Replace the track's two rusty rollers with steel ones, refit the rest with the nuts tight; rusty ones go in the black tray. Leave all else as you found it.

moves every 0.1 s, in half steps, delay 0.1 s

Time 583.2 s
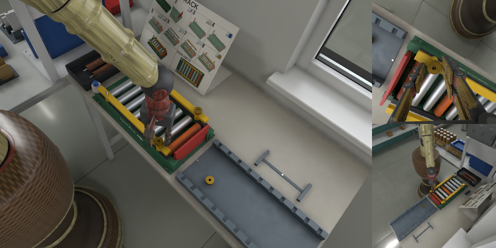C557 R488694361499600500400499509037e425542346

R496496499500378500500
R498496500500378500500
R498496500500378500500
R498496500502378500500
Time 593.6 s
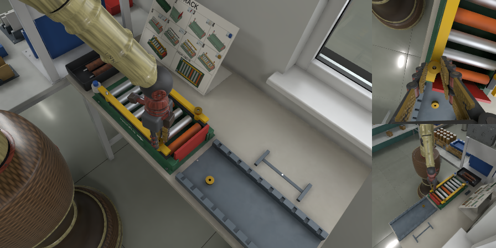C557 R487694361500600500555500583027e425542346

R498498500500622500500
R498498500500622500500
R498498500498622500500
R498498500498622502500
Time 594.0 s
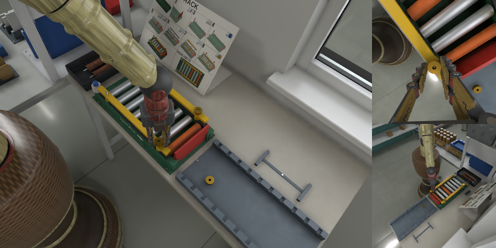C557 R487694361500600501599500511027e425542346

R498498500500622500500
R498498498500622500500
R498498498500616500500
R498498498500574500500
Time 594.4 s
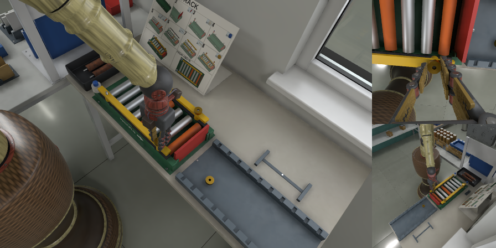C557 R487694362500600500564500423027e425542346

R498498498500530500500
hold
hold
R498496498500498500510
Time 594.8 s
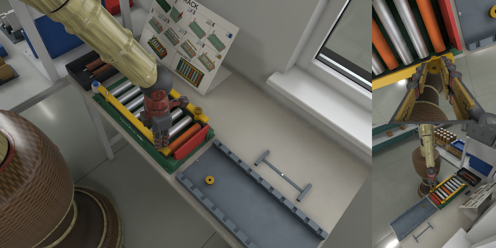C557 R487694362500600501545500411027e425542346

R498496498500494500500
R498496498500486500500
R498496498500472500500
R498496498500434500500
R498498500500398500500
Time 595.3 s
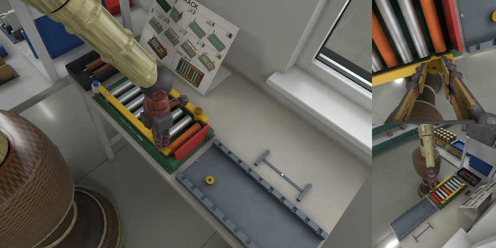C557 R488694361500600500553500415032e425542346

R496498499500382500500
R496496499500378500500
R496496499502378500500
R498496500502378500500
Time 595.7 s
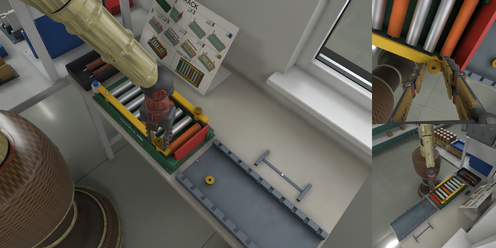C557 R487694361500600500597500477038e425542347

R498496500502378500500
R498496500500378500500
R498496500500378500500
R496496499502378500500
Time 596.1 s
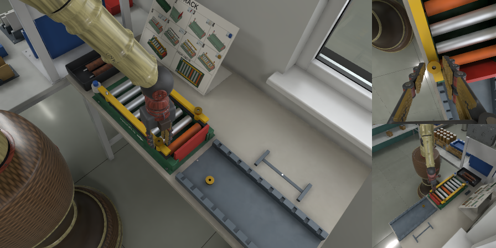C557 R488694361500600500573500569038e425542347

R498496500502378500500
R498498500502378500500
R498498500500378500500
R496496499500378498500
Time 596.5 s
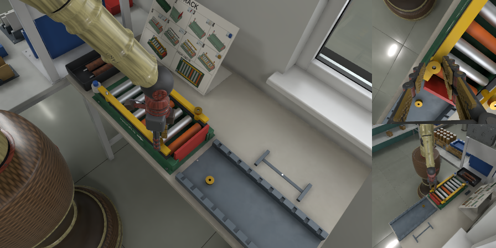C557 R488694361500600500494500600038e425542347

R496496499502378498500
R496496499502378500500
R498498498500378500500
R500496500500378500500
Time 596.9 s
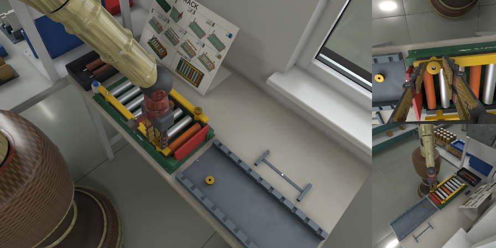C557 R487694361500600500426500568038e425542346

R498496500500378500500
R498496500502378500500
R496496499502378500500
R496496499502378498500
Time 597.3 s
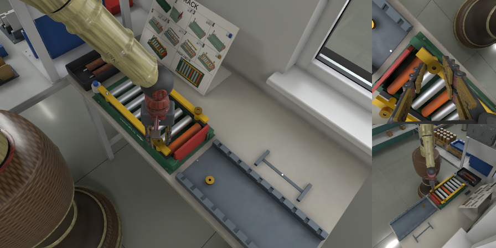C557 R488694361499600500403500476038e425542346

R498496500500378498500
R498498500500378500500
R498498500500378500500
R498498500502386500500
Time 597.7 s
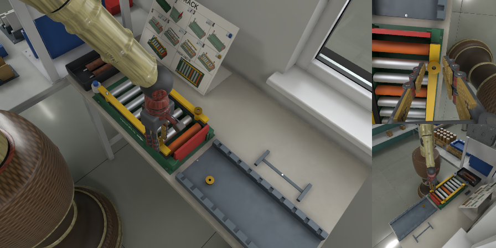C557 R488694361500600500457500410038e425542347

R496496499502426500500
R496496499500470500500
hold
R498496500
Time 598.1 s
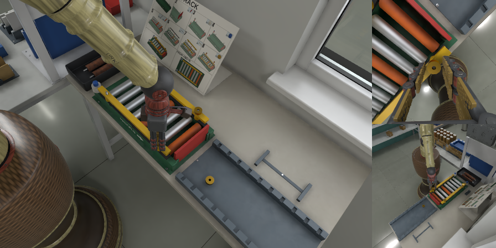C557 R487694361500600500499500400038e425542347

R498496500500502498485
hold
R496496498500504500500
R496496499500512500500
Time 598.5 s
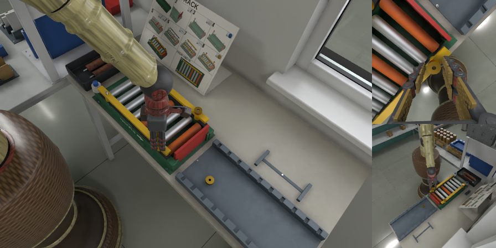C557 R487694361500600500499500400036e425542347

R498498500500528500500
R498496498500564500500
R498498498500600500500
R498498498500618500492
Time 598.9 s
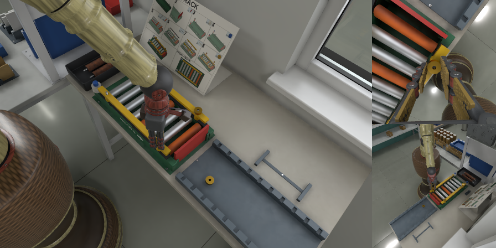C557 R487694362500600500476500403028e425542347

R498498498498622500500
R496498498498624500500
R496498498498624500500
R496498498500624500504
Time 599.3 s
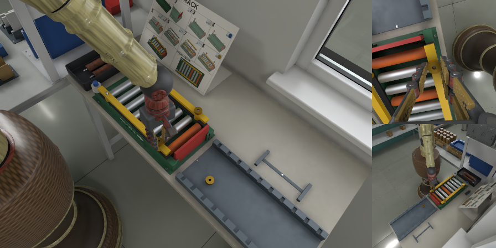C557 R488694362500600500411501454027e425542346

R496498498500622502500
R496496498500622502500
R496496498498624502500
R496496498498624502500
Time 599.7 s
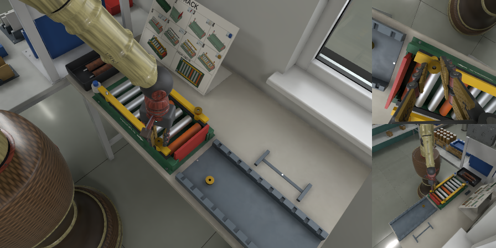C557 R488694362500600501408500539027e425542346

R496496499500622500500
R496496499500622500500
R496496499498622500500
R496496499498622500500
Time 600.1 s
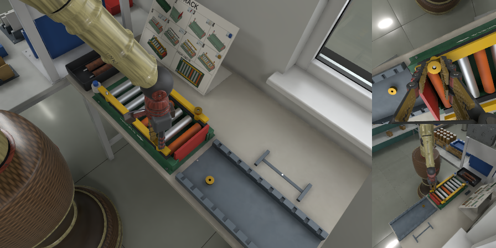C557 R488694361500600500472500596027e425542346

R496496499498622500500
R496498499500622500500
R496498499500622500500
R498498500498622500500
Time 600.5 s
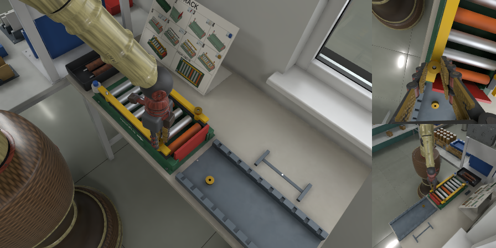C557 R487694361500600500555500583027e425542346

R498498500498624500500
R498498500500624500500
R498498500500622500500
R498498500500622500500
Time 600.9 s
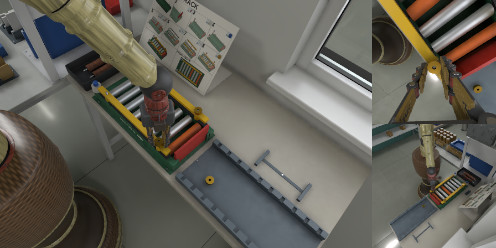C557 R487694361500600500600500499027e425542346

R498498500500622500500
R498498500500622500500
R498498500498614500500
R498498498500574500500
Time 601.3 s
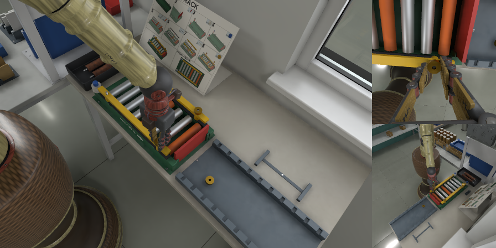C557 R487694362500600500564500423027e425542347

R498496498500530500500
hold
hold
R498496498500498500510
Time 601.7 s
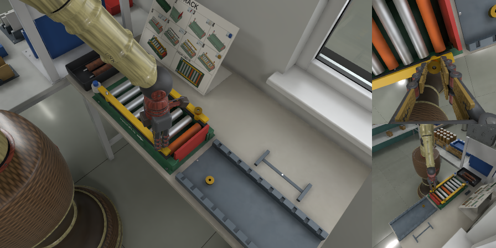C557 R487694362500600500545500411027e425542346

R498496498500496500500
R498496498500486500500
R498496498500472500500
R498496498500436500500
R498498500500400500500
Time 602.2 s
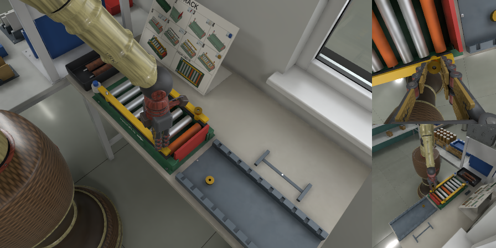C557 R487694361500600500557500418032e425542346

R498498502500382500500
R498496502500380500500
R498496500502378500500
R496496498502378500500
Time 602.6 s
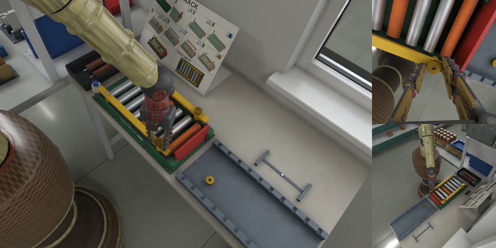C557 R488694361500600500597500476037e425542347

R496496498502380500500
R496496499500380500500
R498496500500380500500
R498498500502380500500
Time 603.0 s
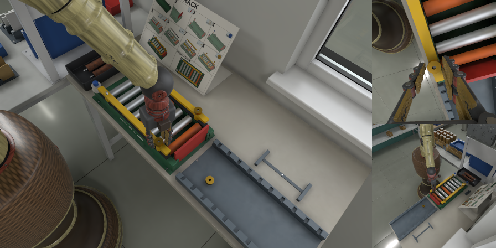C557 R487694361500600500581500559037e425542347

R498496500502380500500
R498496500502378500500
R498496500500378498500
R496498499500380498500
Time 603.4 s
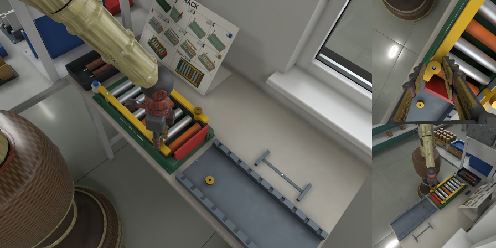C557 R488694361500600500497500600037e425542347

R496496499500380500500
R498496500502380500500
R498496500502378500500
R498498498500378500500
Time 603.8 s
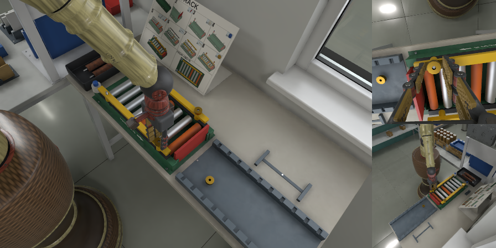C557 R487694361500600500429500571037e425542347

R498496500500380500500
R498496500500380500500
R496496499502380498500
R496498499502378498500
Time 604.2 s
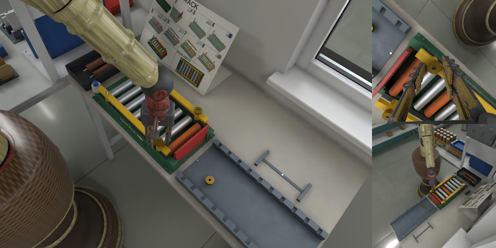C557 R488694361500600500400500492037e426542347

R496496499502380500500
R498496500500388500500
R498496500500428500500
R498498500500470500500
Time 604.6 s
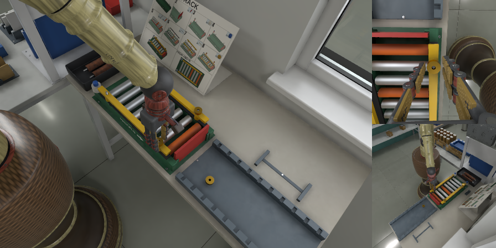C557 R487694361500600500440500420037e425542347

hold
hold
R498496500500502498473
R496496499500504498500
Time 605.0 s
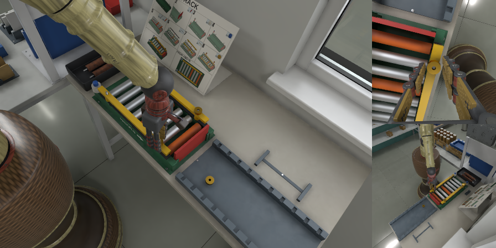C557 R488694361500600500451500413037e425542347

R496496499500512500500
R498496500500528500500
R498496500500560500500
R496498498500592500500
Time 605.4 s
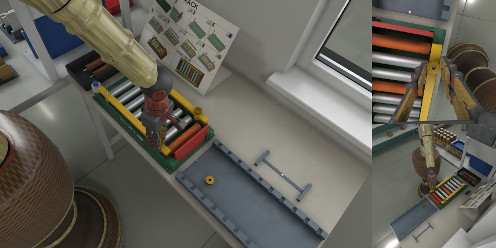C557 R488694362500600500443500418028e425542347

R496498498500610500500
R496498498498614500500
R496498498498614500500
R496498498500612502500
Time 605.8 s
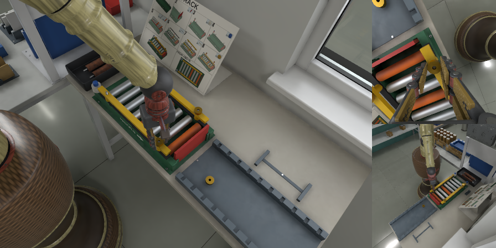C557 R488694362501600500401501486027e425542347

R496496498500612502500
R496496499500614502500
R496496499498614502500
R496496499498614500500
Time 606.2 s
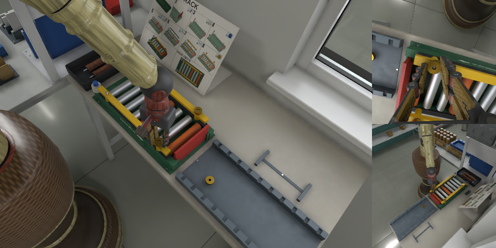C557 R488694361500600500416500554027e425542346

R496496499500614500500
R496496499500614500500
R498496500500612500500
R500498500500606500500
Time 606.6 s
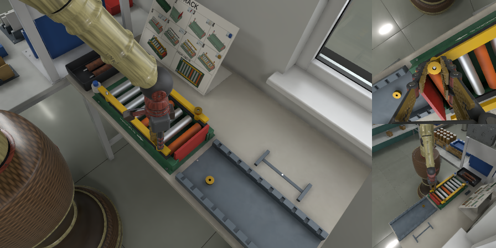C557 R487694361500600500481500598027e425542346

R502498498500572500500
hold
hold
hold
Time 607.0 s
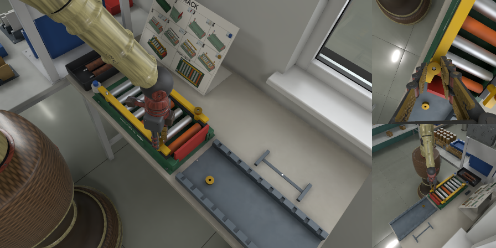C557 R487694362499600501529500596027e426542347

R500498498498534498500
R500498498498564498500
R498498498498578500500
R496496499500576500500
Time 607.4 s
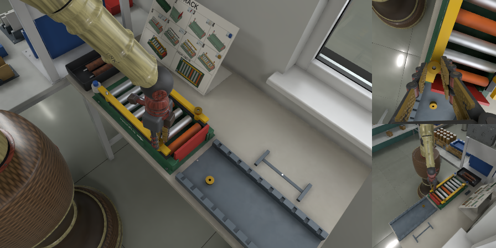C557 R488694361500600500549500587028e426542347

R498496500500576500500
R500496498500572498500
R501496496500548498500
hold
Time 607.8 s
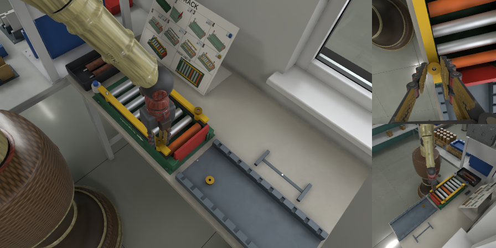C557 R487694362499600501586500552027e426542347

hold
R498496498498504500500
hold
hold
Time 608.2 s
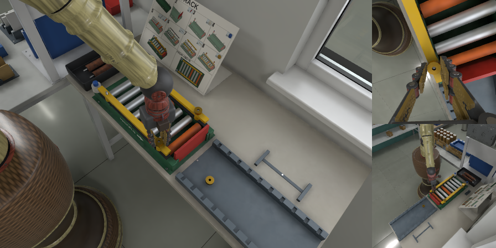C557 R487694362500600501589500545027e425542347

R499496496498504500515
hold
R499496496500502500500
hold
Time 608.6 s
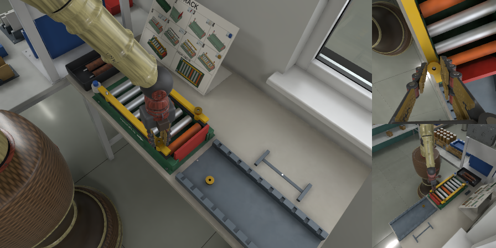C557 R487694362500600500590500544027e425542346

hold
hold
hold
hold
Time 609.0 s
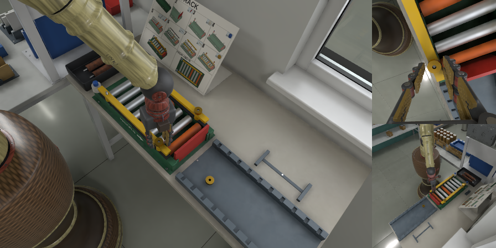C557 R488694361500600501590500544042e426542346

R498494502
R498472500
R502452496500494500500
R529450482500462500500
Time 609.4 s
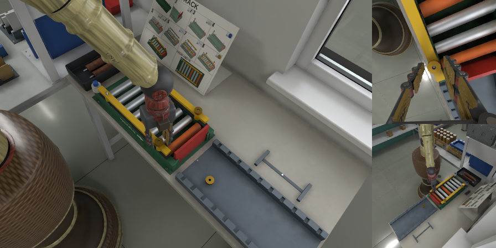C557 R488693361500600500590500544042e425541346

R557464465500426500500
R580480456500402500500
R585494455500396500500
R583498454500394500500
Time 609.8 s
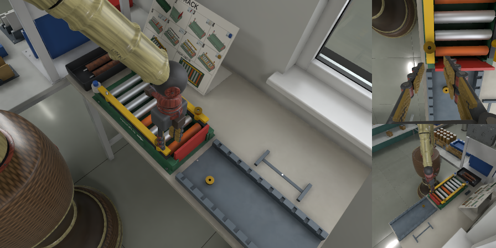C557 R498685356500600500562500578043e427541343

R581496452500394498500
R581496452502392498500
R581502454502394498500
R578520456500398498500
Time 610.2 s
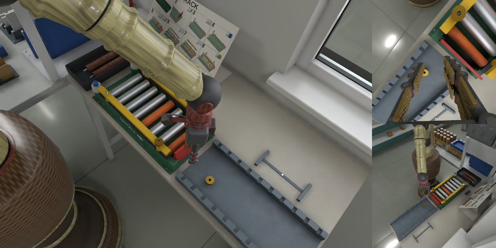C557 R518685344499600501481499598042e440549337

R572542459500406498500
R548570472500434498500
R522588487499466496500
R501584496499488496500
